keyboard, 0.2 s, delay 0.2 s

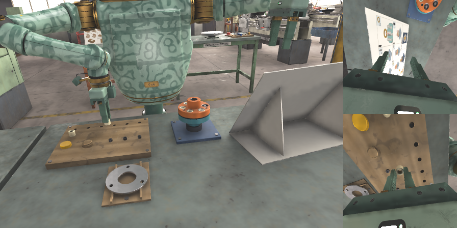R -248 340 716, -1 100 0, 0 0 100, 20. L 314 111 690, -9 100 -3, -12 2 99, 60. Base. Camera 408, -2 43 90, 100 5 0

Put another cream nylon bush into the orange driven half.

R> d45 r15 w4 x20
